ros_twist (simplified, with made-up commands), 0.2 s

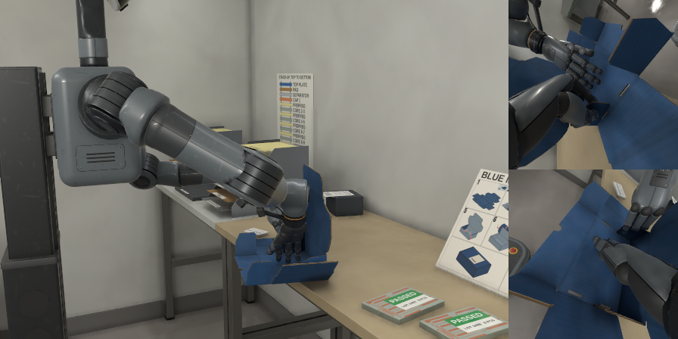R 508 -8 824, -7 -28 -96, 27 92 -28, 27, tips 58 103 74, 33 142 96, 6 152 103, -22 144 97. L 583 168 839, 45 -12 -89, 18 98 -4, 0, tips 14 -43 122, 24 -56 125, 6 -45 64, -13 -42 57. Base. Camera -1 -1288 1344, 31 93 -18, 95 -31 -2

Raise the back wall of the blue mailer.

right_twist: {linear: {x: -0.011, y: 0.013, z: 0.046}, angular: {x: 0.00, y: -0.01, z: 0.02}}
right_gripper: {position: 0.012}
right_thumb: {thumb_x: 0.000, thumb_y: 0.000, thumb_z: 0.000}
right_index: {index_x: 0.000, index_y: 0.000, index_z: 0.000}
right_middle: {middle_x: 0.000, middle_y: -0.008, middle_z: 0.003}
right_ring: {ring_x: 0.000, ring_y: 0.000, ring_z: 0.000}
left_twist: {linear: {x: -0.001, y: -0.004, z: -0.001}, angular: {x: 0.00, y: 0.00, z: 0.00}}
left_gripper: {position: 0.000}
left_thumb: {thumb_x: 0.000, thumb_y: 0.000, thumb_z: 0.000}
left_index: {index_x: 0.000, index_y: 0.000, index_z: 0.000}
left_middle: {middle_x: 0.000, middle_y: 0.000, middle_z: 0.000}
left_ring: {ring_x: 0.000, ring_y: 0.000, ring_z: 0.000}
cmd_vel: {linear: {x: -0.002, y: 0.000}, angular: {z: 0.00}}
